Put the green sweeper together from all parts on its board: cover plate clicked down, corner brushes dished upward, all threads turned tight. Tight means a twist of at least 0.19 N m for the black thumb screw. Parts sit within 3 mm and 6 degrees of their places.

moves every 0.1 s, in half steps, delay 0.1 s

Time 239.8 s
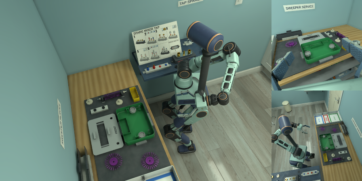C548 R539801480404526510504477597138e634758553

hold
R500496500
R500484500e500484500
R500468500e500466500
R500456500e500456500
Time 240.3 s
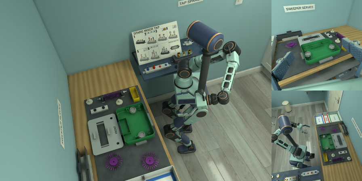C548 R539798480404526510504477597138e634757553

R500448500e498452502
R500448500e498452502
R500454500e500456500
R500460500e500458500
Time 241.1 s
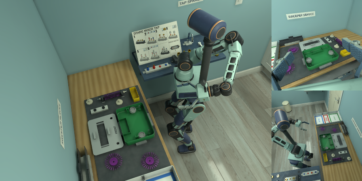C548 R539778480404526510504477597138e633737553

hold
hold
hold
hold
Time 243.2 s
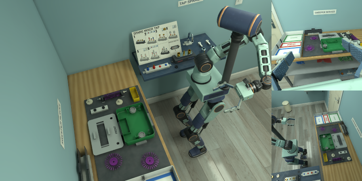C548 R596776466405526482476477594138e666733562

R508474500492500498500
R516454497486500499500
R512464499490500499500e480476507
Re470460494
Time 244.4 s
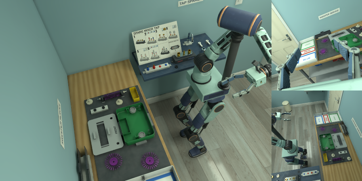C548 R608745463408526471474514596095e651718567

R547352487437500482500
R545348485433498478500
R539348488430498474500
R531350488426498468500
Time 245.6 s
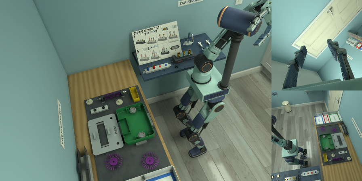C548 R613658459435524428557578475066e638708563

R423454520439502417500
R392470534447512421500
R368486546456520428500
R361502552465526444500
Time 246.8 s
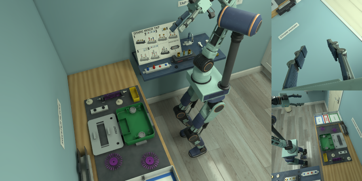C548 R533665490428538442537451421066e625703574

R379578559478542473500e491494484
R385588559478544473500e483492487
R393596560480548473500e479490485
R403602562481550475500e477490483
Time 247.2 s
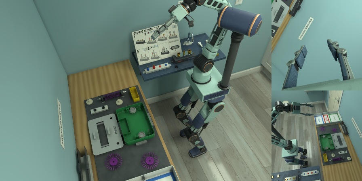C548 R507683503421546460499434425066e622702572

R411606563483550475500e475490479
R420612565481552475500e474490471
R424620564479554475500e470488464
R431624560479554477500e460488472
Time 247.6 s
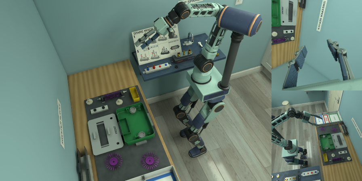C548 R488707517420558483459428444066e617699567

R433626556477554481500e449486481
R429626550473552485500e443488479
R424624542469546490500
R416620537468538494500
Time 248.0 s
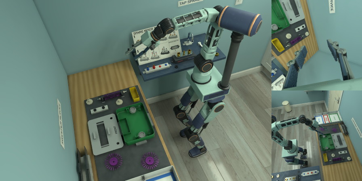C548 R472735528426567502434428480066e606697562

R408618535468534498500
R406612535468530502500
R406612539466526504500
R408614543464524504500
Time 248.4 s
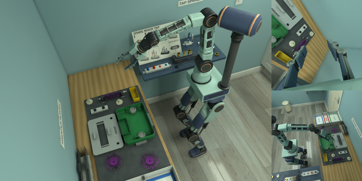C548 R452760536428570504432429515066e588696557

R413612549462524504500
R417616553462524504500
R421620559462524504500
R431622558460522502500
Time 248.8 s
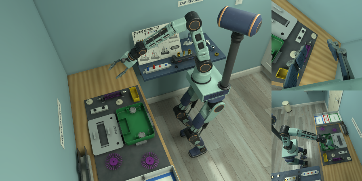C548 R434786547428569498438437546066e566699556

R441626559458524500500
R451630557456526502500
R461638548454526503500
R468640542450526505500e421598627
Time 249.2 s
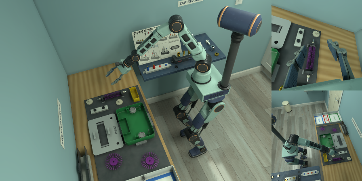C548 R422815559427567490450457575066e544711571

R476634533448526507500e436616636
R485624525450522507500e456630639
R491600519456518506500e479626623
R495568510466512504500e493602591
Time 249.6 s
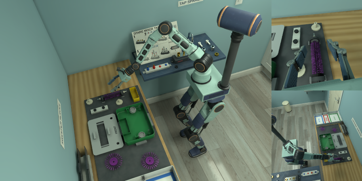C548 R418844566423560480466487593066e529735599

R496542506478508503500
R498522502488504503500
hold
hold
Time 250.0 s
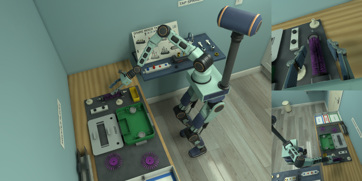C548 R417852566420555476471500596066e528751612

hold
R502516492500498498500
R501532486502496498500
R501542484
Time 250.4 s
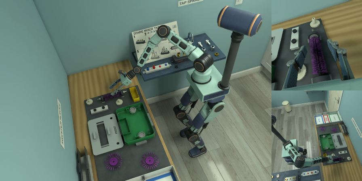C548 R417854565421556475470500595066e528752613

R501542488
R502536492
R500526498
R500514500
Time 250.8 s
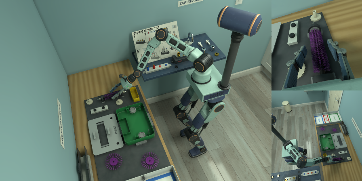C548 R417862563421556475469500595066e525759612

hold
hold
R500500500500500498471
hold
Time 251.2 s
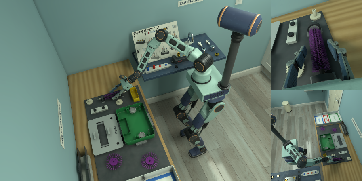C548 R417864563421556475469500595066e524760612

R500500500500500500500
hold
hold
hold
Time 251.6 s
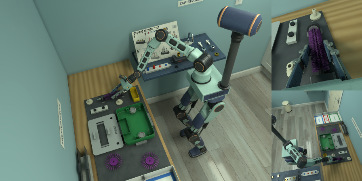C548 R417864563421557475469500595043e524760612

R502500500500500500494
hold
hold
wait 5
R498500502
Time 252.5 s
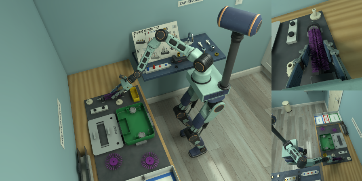C548 R418864563421557475469500595042e524760612

hold
R498500502
hold
hold
R500480500
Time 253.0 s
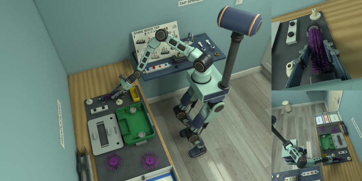C548 R417864563421557475469500595042e524760613

R502458498500498500500
R507436486500494500500
R516428467500486500500
R533448438500470500500
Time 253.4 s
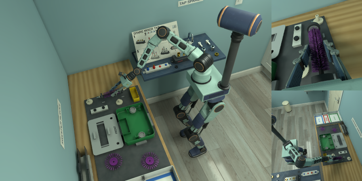C548 R419853561422557472466500594042e527754612

R545474417498456500500
R547488411498448502500
R547494413498446502500
R545496417498444500500
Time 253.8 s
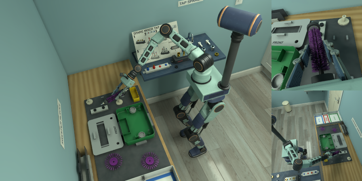C548 R428848544436557449438500578042e533756620

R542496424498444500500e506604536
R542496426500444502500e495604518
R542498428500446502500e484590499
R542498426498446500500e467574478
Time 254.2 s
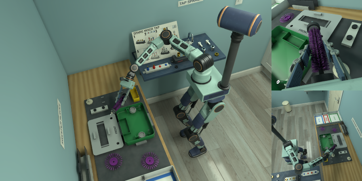C548 R438847527462557427411499546042e534775627

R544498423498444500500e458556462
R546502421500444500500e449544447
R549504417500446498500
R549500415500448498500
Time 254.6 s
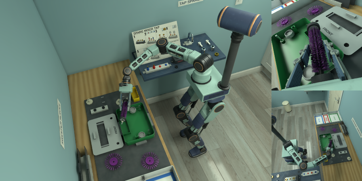C548 R448846511495556417400500505042e525789619

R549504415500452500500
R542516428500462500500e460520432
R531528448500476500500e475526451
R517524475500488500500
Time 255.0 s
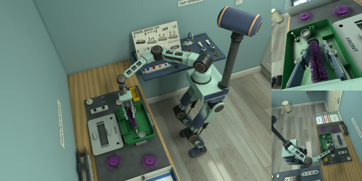C548 R458849494523556420404500473037e513793602

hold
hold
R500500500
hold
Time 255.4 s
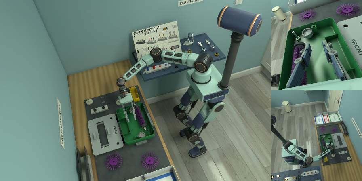C548 R459851492525556421405500470037e512795599

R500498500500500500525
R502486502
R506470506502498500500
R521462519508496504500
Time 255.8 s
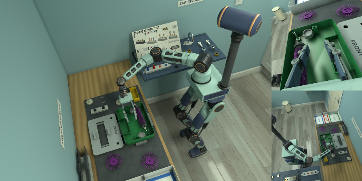C548 R460849493525556421405500470056e512794599

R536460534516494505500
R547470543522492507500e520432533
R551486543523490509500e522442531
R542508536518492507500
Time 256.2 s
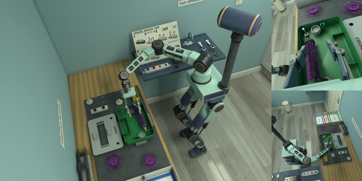C548 R468842500526567430406500465062e515782605

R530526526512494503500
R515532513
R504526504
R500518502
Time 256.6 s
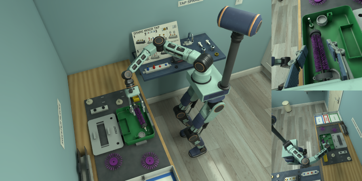C548 R473847505526573436407500462062e518777609

R500506500
hold
hold
hold
hold
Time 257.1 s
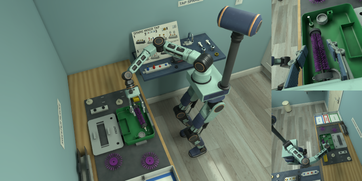C548 R473848505526573436408500462062e518778609

hold
R500500498
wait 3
R500514500
R502526500502498500500e498516498
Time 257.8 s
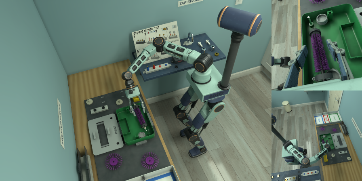C548 R473848505526573436408500462062e518778609

R502532500
R500532500
R500528502
R500520502
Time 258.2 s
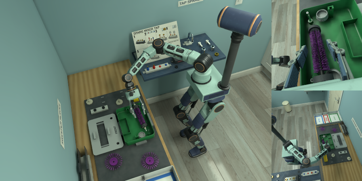C548 R474854505527573437408501461062e517781608

R500510500
hold
hold
R500500500500500500474
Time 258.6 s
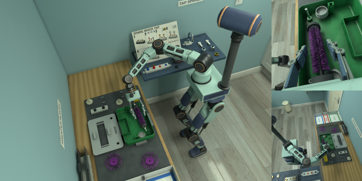C548 R474857505527573437408500461062e516783608

hold
hold
hold
hold
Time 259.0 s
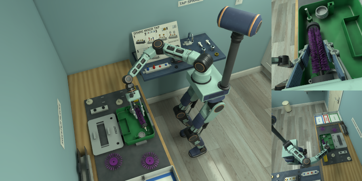C548 R474857505527573437408500461043e516783608

hold
R500500500500500500492
hold
hold
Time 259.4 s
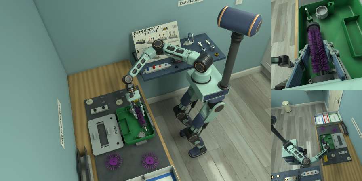C548 R474857505527573437408501461042e516783608

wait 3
R500484500
R498466498
R490448493498502500500e498484496
R479446483492504496500
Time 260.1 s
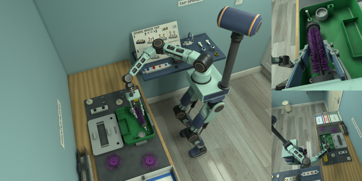C548 R474855505527573437408501461042e517780608

R462476470484506493500
R450512459480508493500
R454528459480510493500
R462524470484508497500
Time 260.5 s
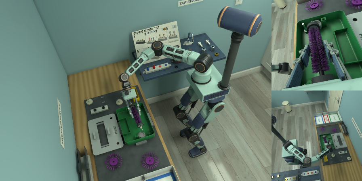C548 R466849499527565429406501465042e514786603

R473516480490506499500e495540484
R481512483494504498500
R489508491
hold
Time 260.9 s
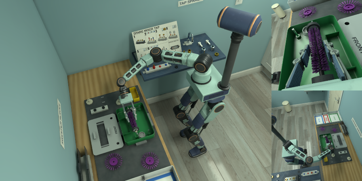C548 R460853493526558423405501469042e512795599

hold
hold
hold
R500502500500502500500
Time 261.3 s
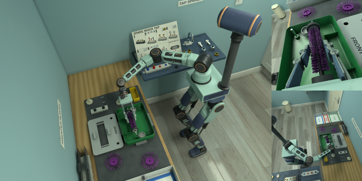C548 R459853493525558422405500469042e511795598

R500504498
R502506498
R502508498
R500508500
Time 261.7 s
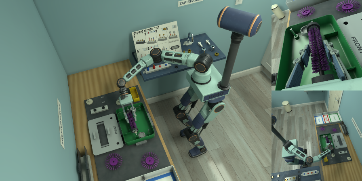C548 R459854492525558422405500470042e512795598

R500510500
R500510500
R500508500
R500508502
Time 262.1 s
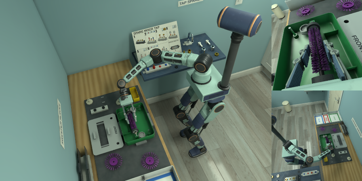C548 R459856492525558422405500470042e512796598

R500508500
hold
R500502500
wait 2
R500502500500500500514
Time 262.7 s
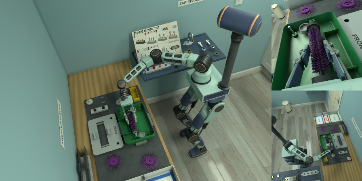C548 R459858492525558422405500470042e512797598

hold
hold
hold
R500488500
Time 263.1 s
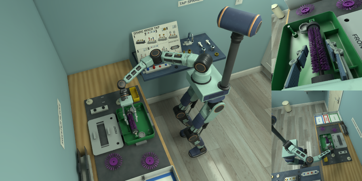C548 R459858492525558422405500470057e512797598

R500472500
R496450504500502500488
R495430512500504500500e507464520
R484436535500514500500e520470539
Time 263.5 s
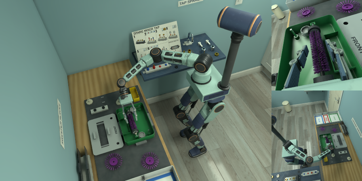C548 R459852493524558422404500471056e512794599

R472470566500528500500
R461496584498540500500
R457506591498548500500
R459506588500550500500e560482575
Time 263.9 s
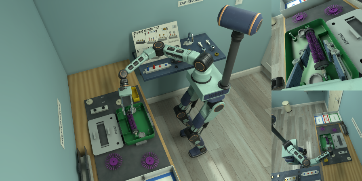C548 R453844505508558419401500490045e519788611

R463508584500550500500
R461506582500550500500
R461506584500550500500
R463510582500548500500e538460528
